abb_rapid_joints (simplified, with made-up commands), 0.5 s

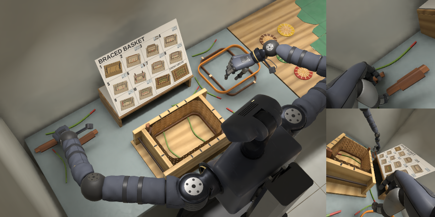R joints 94 89 -104 110 137 -48 -68, 439 -315 961, 13 28 -95, 40 86 31, 23, tips 16 20 125, 15 72 126, 7 43 74, -10 40 66, -21 39 60. L joints 89 53 -118 65 90 -28 19, 668 437 832, 0 0 -100, -100 -1 0, 22, tips 15 -21 125, 15 -72 125, 6 -43 74, -10 -40 66, -21 -39 59. Torso joints 668. Base. Camera -215 555 2410, 42 -30 -86, -59 -81 0
T_ROB_R: MoveAbsJ [94.4,89.5,-104.0,110.0,136.8,-48.0,-68.0], v10, fine, tool0;
T_ROB_R: g_MoveTo 22.6;
T_ROB_R: Set_thumb [15.6,20.2,124.7];
T_ROB_R: Set_index [15.4,72.5,125.7];
T_ROB_R: Set_middle [6.7,43.1,73.7];
T_ROB_R: Set_ring [-9.5,40.0,65.6];
T_ROB_R: Set_little [-21.4,38.7,59.6];
T_ROB_L: MoveAbsJ [89.3,53.2,-117.6,65.3,89.6,-28.3,19.3], v10, fine, tool0;
T_ROB_L: g_MoveTo 21.8;
T_ROB_L: Set_thumb [14.9,-21.0,124.6];
T_ROB_L: Set_index [14.9,-72.4,125.0];
T_ROB_L: Set_middle [6.1,-43.3,74.1];
T_ROB_L: Set_ring [-10.1,-40.2,65.9];
T_ROB_L: Set_little [-21.5,-39.2,59.4];
Set_torso [668.2];
Set_base [0.0,0.0,0.0];

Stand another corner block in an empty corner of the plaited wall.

T_ROB_R: g_MoveTo 23.1;
T_ROB_R: Set_thumb [15.9,20.6,124.8];
T_ROB_R: Set_index [15.8,71.9,125.7];
T_ROB_R: Set_middle [6.6,43.1,73.8];
T_ROB_R: Set_ring [-9.5,40.1,65.4];
T_ROB_R: Set_little [-21.0,38.6,59.0];
T_ROB_L: MoveAbsJ [81.3,49.8,-116.2,59.5,89.5,-22.7,19.5], v150, fine, tool0;
T_ROB_L: Set_thumb [14.8,-20.8,123.9];
T_ROB_L: Set_index [14.7,-72.6,125.0];
T_ROB_L: Set_middle [6.1,-43.4,74.1];
T_ROB_L: Set_ring [-10.2,-40.3,65.7];
T_ROB_L: Set_little [-21.2,-39.2,59.4];
Set_base [0.2,0.0,0.0];
